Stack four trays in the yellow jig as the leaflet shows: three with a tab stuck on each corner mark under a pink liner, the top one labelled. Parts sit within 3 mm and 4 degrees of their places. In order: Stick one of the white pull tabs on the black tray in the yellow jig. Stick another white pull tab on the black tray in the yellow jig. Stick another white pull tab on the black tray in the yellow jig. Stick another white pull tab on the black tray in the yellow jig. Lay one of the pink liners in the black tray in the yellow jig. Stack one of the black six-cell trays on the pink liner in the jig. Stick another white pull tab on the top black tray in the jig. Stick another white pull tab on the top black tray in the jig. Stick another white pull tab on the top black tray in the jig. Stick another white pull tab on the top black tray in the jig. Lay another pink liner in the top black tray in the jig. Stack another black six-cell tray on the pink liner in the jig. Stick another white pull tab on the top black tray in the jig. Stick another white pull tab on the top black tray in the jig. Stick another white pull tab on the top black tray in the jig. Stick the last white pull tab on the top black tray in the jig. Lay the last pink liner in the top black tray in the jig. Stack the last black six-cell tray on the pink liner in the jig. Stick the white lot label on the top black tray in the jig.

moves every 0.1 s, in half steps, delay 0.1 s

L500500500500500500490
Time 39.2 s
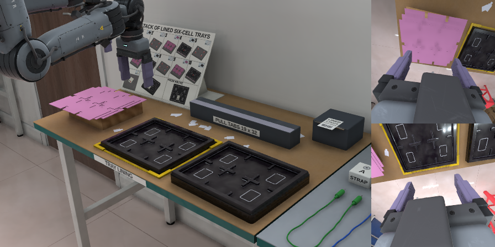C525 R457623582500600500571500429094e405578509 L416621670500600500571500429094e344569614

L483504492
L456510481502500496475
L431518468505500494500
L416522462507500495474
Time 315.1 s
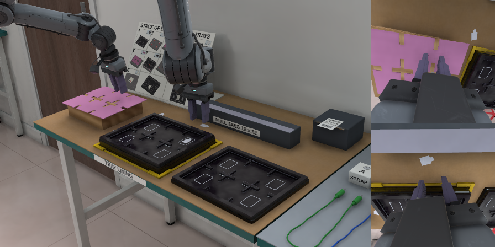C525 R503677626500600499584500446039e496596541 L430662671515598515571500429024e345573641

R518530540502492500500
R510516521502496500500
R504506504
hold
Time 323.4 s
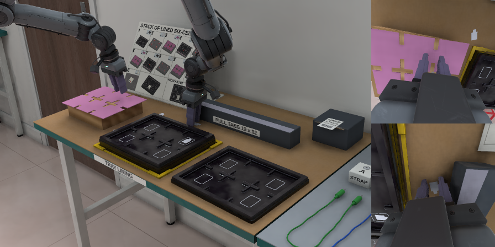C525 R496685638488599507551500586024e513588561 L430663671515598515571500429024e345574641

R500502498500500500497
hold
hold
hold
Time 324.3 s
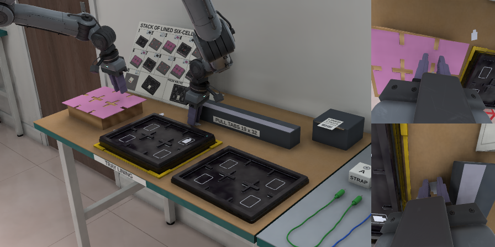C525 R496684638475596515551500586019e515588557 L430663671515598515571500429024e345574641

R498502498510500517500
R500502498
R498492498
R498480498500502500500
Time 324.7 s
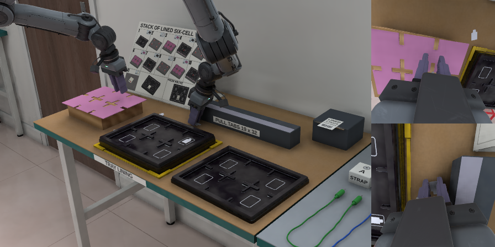C525 R496683638468593519551500586019e516588555 L430663671515598515571500429024e345574641

R495464487500510500497
R493454475498520500496
R488458464498528498500
R484464462498534498500
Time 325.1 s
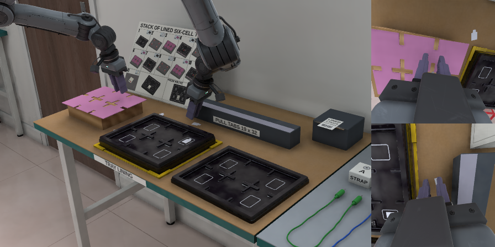C525 R494674633472593523563500578019e515591543 L430662671515598515571500429024e345574641

R484474462498534500500
R486486462500534500500
R491494473500524500500
hold
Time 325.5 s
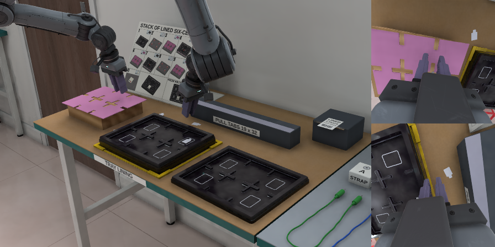C525 R491671625478593528579500562015e511593529 L430663670515598515571500429024e345574641

R500500502
hold
hold
R503504506496494496510
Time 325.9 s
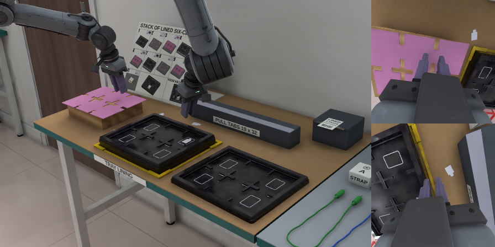C525 R491671625478593528579500561015e511593529 L430663671515598515571500429024e345574641

R508508515491488491500
R512514521487482489500
R512520521485478486500
R513524524484476484500
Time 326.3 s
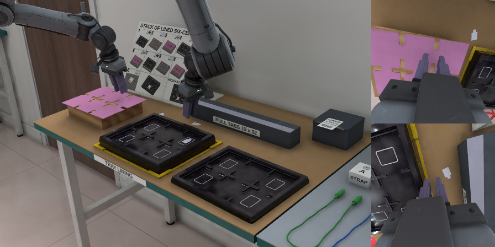C525 R493674629483597517571500571025e512592541 L430662671515598515571500429024e345574641

R513528526484476482500
R515530526486476480500
R516530522486476480500
R512524517490480485500
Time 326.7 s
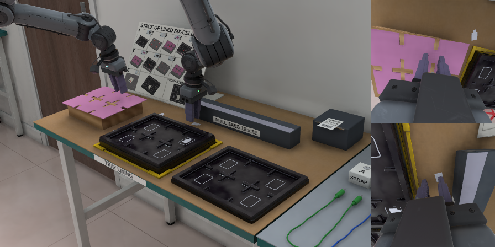C525 R497681635495600503556500583025e513589557 L430662671515598515571500429024e345574641

R508516515493486489500
R505508507497494494500
hold
hold
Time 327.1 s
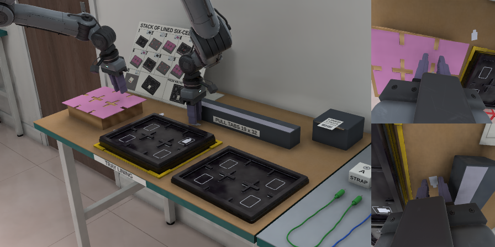C525 R498683637500600500551500586025e512587563 L430662671515598515571500429024e345574641

R500506500498500502500
R500512502496498502500
R500512502496500502500
R500510500
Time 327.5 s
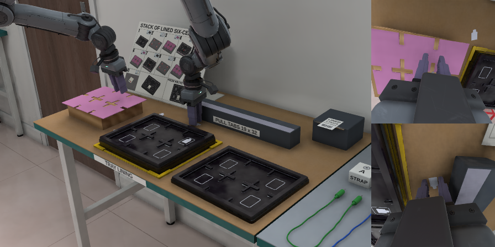C525 R498685637499600498551503586025e511586566 L430662671515598515571500429024e345574641

R500508498498500502500
R498506498
R498508496
R495510491
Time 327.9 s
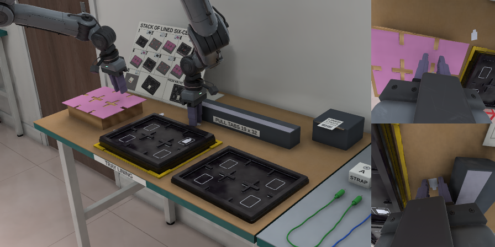C525 R498685637498600497551503586024e511586566 L430663671515598515571500429024e345573641

R495510489
R493510487
R492510485
R492510483
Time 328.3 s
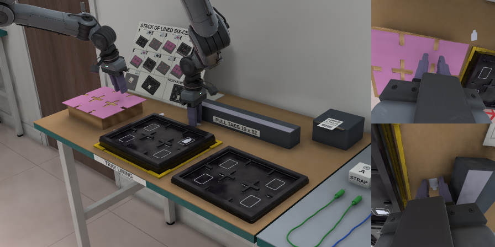C525 R498685637499600498551502586026e511587565 L431662671515598515571500429024e345574641

R490510483
R490510481
R490510481
R490510481
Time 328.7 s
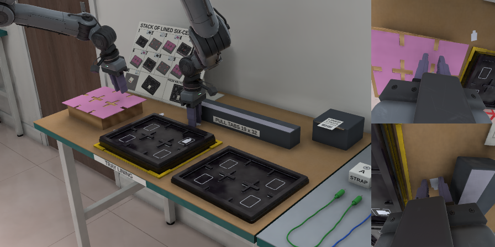C525 R497685636499600499551502586026e511587564 L431662671515598515571500429024e345574641

R490510481
R490510481
hold
R490510481
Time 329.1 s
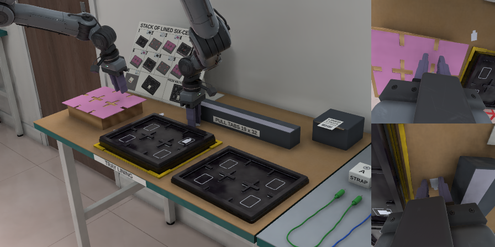C525 R497685635499600499551502586026e511587563 L431662671515598515571500429024e345574641

hold
hold
hold
R495508489500500500497
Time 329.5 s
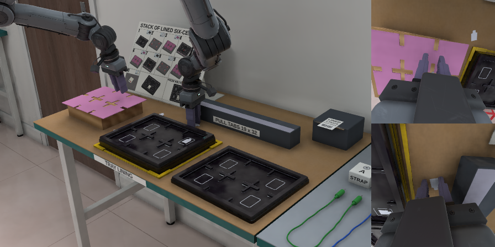C525 R497685635499600499551502586026e511588563 L431662671515598515571500429024e345574641

R499506494502500498500
R498504496502506498500
R498504496500512500500
R500504498500522502500
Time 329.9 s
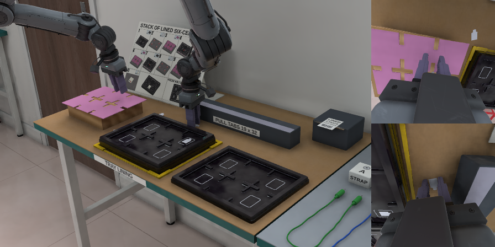C525 R497685634500600500554499584023e512588561 L430663671515598515571500429024e345574641

R498504500500528500500
R496504500500532500500
R494504499500534500500
R496504502500534500500
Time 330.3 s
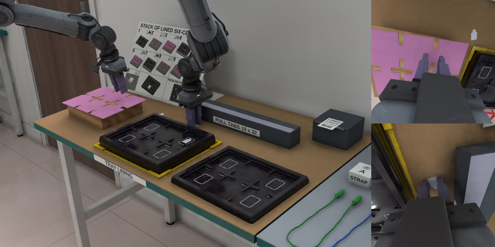C525 R497685634500600500572500569023e509590559 L430663671515598515571500429024e345574641

R498504502500532500500
R498504500502532500500
R500504500502532500500
R500504500500532500500
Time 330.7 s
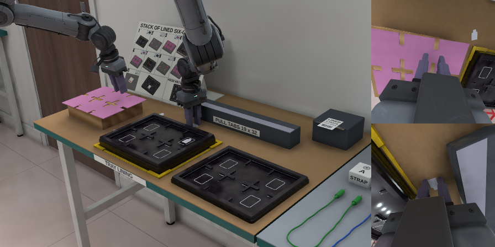C525 R497685634500600500587500550023e506591557 L430663671515598515571500429024e345574641

R498504502500532500500
R498504502500534500500
R500504500500534500500
R500504498500532500500
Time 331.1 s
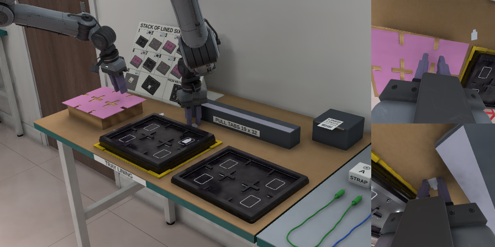C525 R496685635500600500596500527022e503592555 L430662671515598515571500429024e345574641

R500504496500532500500
R500504498500532500500
R498504496500532500500
R498504498500532500500
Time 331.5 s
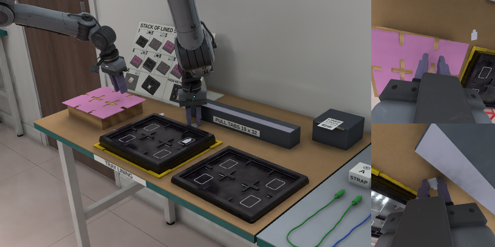C525 R497685634500600500600500503022e500593554 L430662671515598515571500429024e345574641

R498504498500532500500
R498504500500532500500
R498504500500532500500
R498504500500532500500
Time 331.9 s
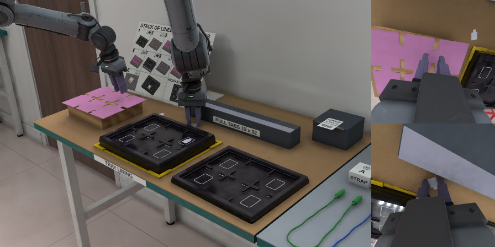C525 R497685634500600500598500479023e497594553 L430662671515598515571500429024e345574641

R498504498500530500500
R500502498500508500500
R498502498500486500500
R500496498500480500500
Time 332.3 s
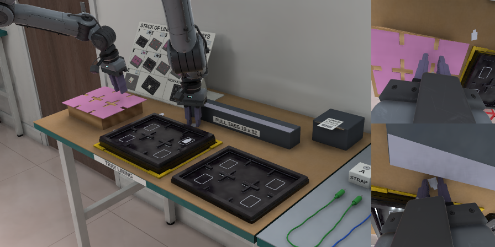C525 R496685634500600500596500472023e496594552 L430662671515598515571500429024e345574641

R502488500502482500504
R501486506510490497500
R501488510521494496500
R501490510525496497500
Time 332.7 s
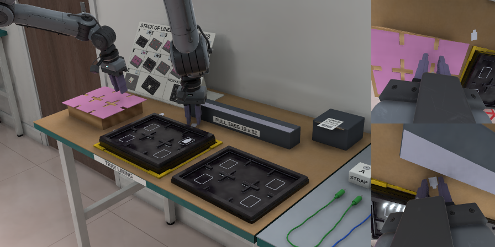C525 R497683635502600508598500481027e499594548 L430662671515598515571500429024e345574641

R501492510523496496500
R501494506514498498500
hold
R500500500
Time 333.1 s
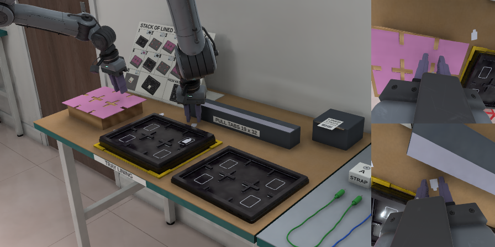C525 R497681637503598519598500483027e501595543 L430662671515598515571500429024e345574641

hold
R500502502
R500508502500502500500
R502516502500504500500
R502516500
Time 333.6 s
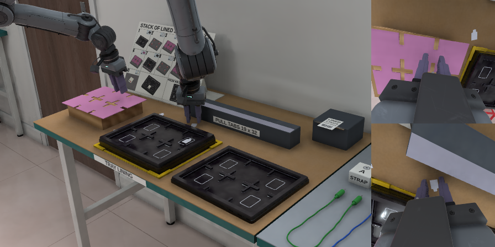C525 R497683637504598519598500481027e501595544 L430662671515598515571500429024e345574641

R500510500
R500506500
hold
R500502500500500500497
R500502500500500500496
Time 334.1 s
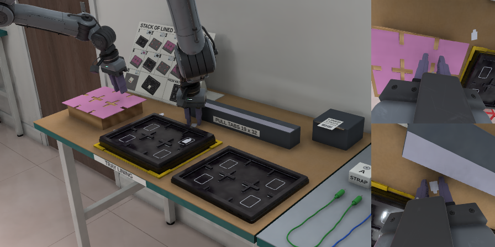C525 R497685637504598519598500481027e501595544 L430663671515598515571500429024e345574641

hold
hold
R500502500500500500497
hold
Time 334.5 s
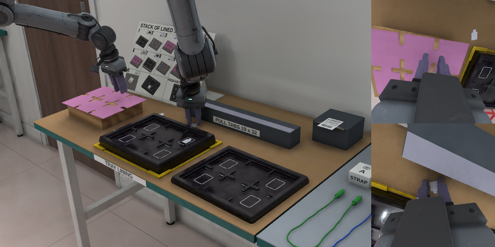C525 R497685637504598518598500481020e501595544 L430663671515598515571500429024e345574641

R500502500500500500497
hold
hold
R498502498500500500496
R498502498500500500509
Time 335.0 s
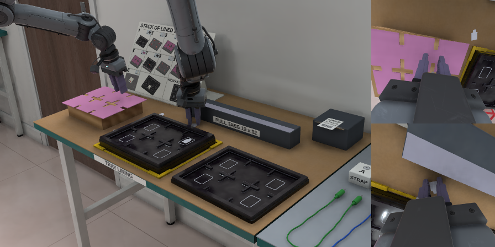C525 R497685637504598518598500481019e501595544 L430662671515598515571500429024e345574641

hold
R500502500
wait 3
R500502498510500499500
R500502498521500496500
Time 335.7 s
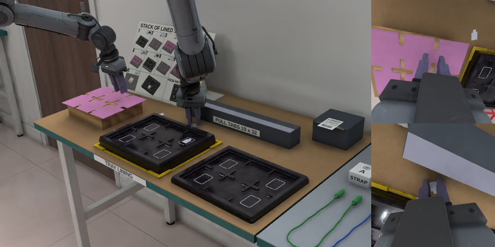C525 R497684637504598519598500481019e502595543 L430662671515598515571500429024e345574641

R500502496523500496500
R498502498523500496500
R498502498523500496500
R498502496521500496500e519496474
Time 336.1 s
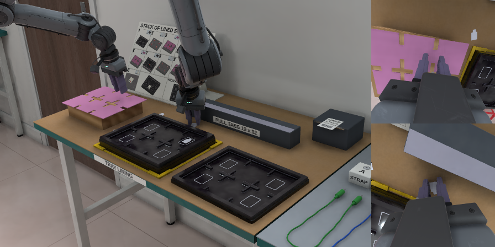C525 R497684637507593536598500481019e505594535 L430662671515598515571500429024e345574641

R498502496512500497500
R500502498
R500492500
R498478498
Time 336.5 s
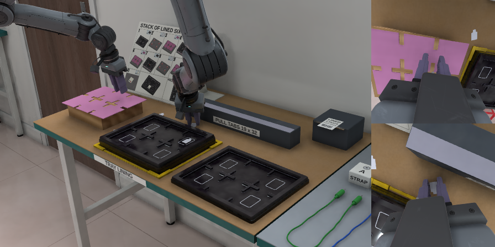C525 R497684637509590543598500481019e507594533 L430663671515598515571500429024e345574641

R495456489500502500500
R493440477498506500500
R488446466498510502500
R483460456498514502500
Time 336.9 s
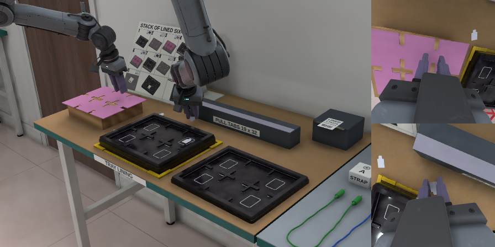C525 R496673633510590542597500478019e508593525 L430662671515598515571500429024e345573641

R475476437496518500500
R468490422496522500500
R466500412496526502500
R464502405494528501500
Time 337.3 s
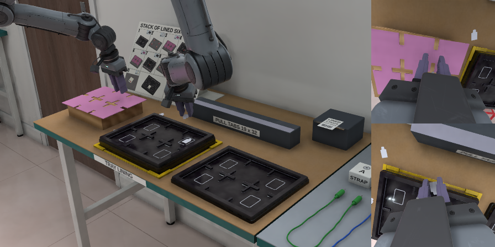C525 R489669618515591538593500464019e508591515 L430662671515598515571500429024e345574641

R462500405494528501500e508490469
R464500405494526503500e507490475
R464502405496526504500
R464504407496526502500
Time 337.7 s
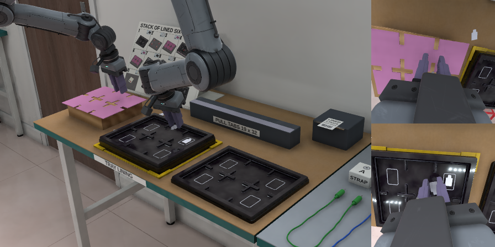C525 R481669597519593531584501445019e509589508 L430662671515598515571500429024e345573641

R465508416496524502500
R472516428496522502500
R482522448496516502500
R487522468498510502500
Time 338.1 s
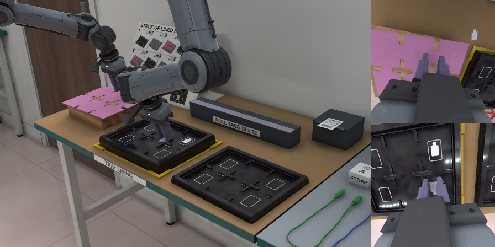C525 R474671580522594524573500431019e504588502 L430663671515598515571500429024e345573641

R494514485
hold
hold
hold
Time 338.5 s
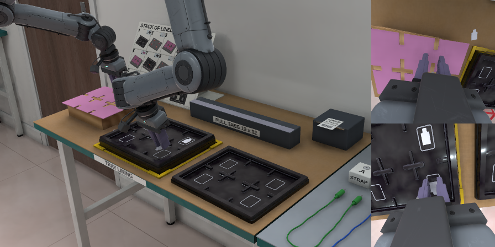C525 R473673577523595523571500429019e503588501 L430662671515598515571500429024e345573641

R502512502500500500507
R502524502
R500524502e501504506
R500516500500498500500e503502506
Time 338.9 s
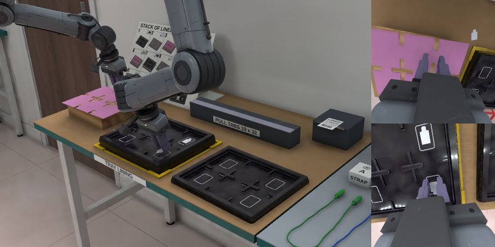C525 R473677577523595523571500429019e503589502 L430663671515598515571500429024e345574641

R500510500
R500506500500500500510
R500502500500500500506
hold
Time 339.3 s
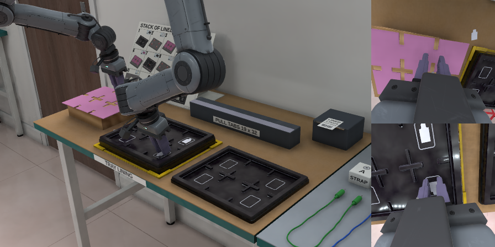C525 R473679577523595523571500430019e503589502 L430663671515598515571500429024e345574641

hold
R500500500498500502500
R496498498493500507500
R493498493487500513500
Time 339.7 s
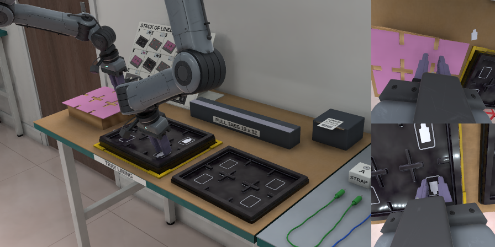C525 R473679577521596521571500430025e503588502 L430662671515598515571500429024e345574641

R493496491482500516500
R493496491482500516500
R497496494489500511500
hold
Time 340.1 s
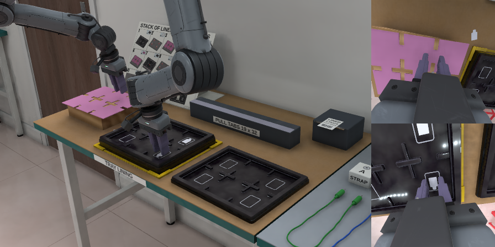C525 R471678575510599510571500430025e501587498 L430662671515598515571500429024e345574641

R500500500
R500500502500500500488
hold
R500500500
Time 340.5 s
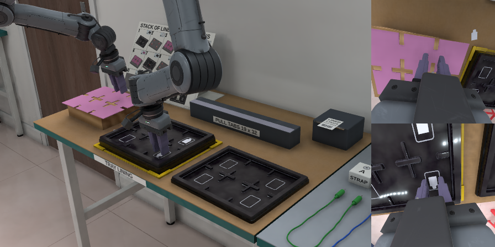C525 R471678575510599509571500430025e501587498 L430662671515598515571500429024e345574641

hold
hold
hold
R500502502500500502500
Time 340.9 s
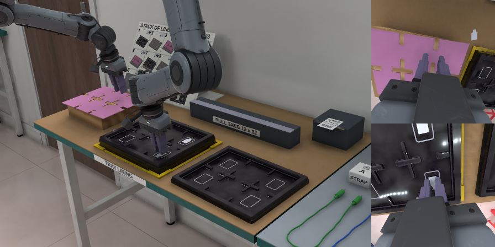C525 R471678575510599510571500430013e501587498 L430662671515598515571500429024e345574641

R500506502489500511500
R500510500480500518500
R500514498486500515500
R500516498495500506500
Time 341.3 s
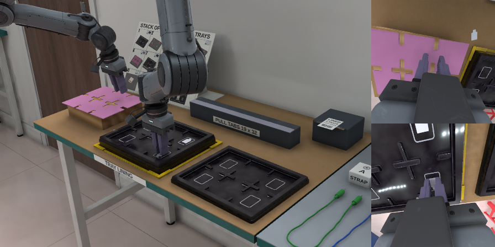C525 R471680576500600500571500430013e491587496 L430662671515598515571500429024e345574641

R500510498
hold
hold
hold
R502490496500500500520 L514488498500496500503
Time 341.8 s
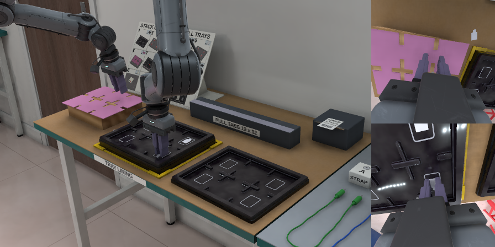C525 R471680576500600500571500430013e490587496 L430663671515598515571500429024e345574641

R507474493 L535478496500490500500
R524466485 L557480490500482500500
R539468472 L574486488498478502500
R555478456 L586492483498474502500
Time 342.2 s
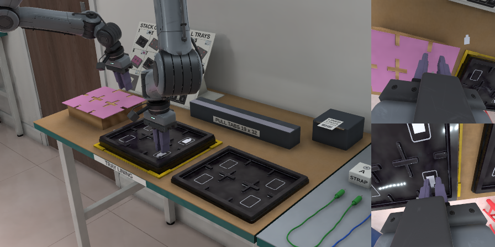C525 R474675573500600500571500430028e491584490 L439659669513598516578500437027e355582636

R568488447500502500500e482464446 L592498484500472502500
R575496444e469464450 L588504486500472500500
R579500442e456468459 L580510489500476500500
R577504438e453474469 L557524492500482500500
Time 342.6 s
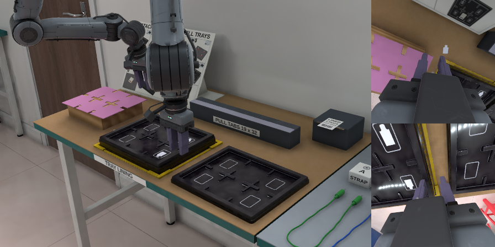C525 R490672561500600500571500429033e484576479 L459659666509598517589500454027e372591635

R581504439e460480479 L539540494498488500500
R581504439e469486489 L523564496498492500500
R582506437 L512580497
R582506437498502500500 L504574500
